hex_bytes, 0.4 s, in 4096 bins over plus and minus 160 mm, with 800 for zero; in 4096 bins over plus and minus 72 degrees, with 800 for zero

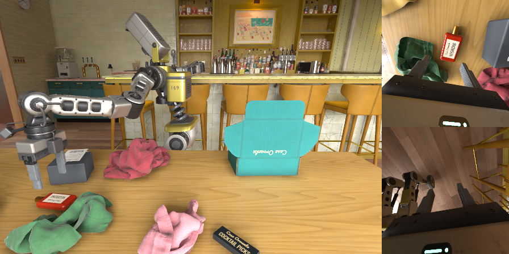R -218 255 1724, 0 100 0, 21 0 98, 56. L -396 297 515, 0 100 -1, 15 1 99, 75. Base. Camera 402, 0 28 96, 100 0 0

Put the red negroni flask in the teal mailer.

8008008008008008007E28468A7AAB7FF7FD813586800800800
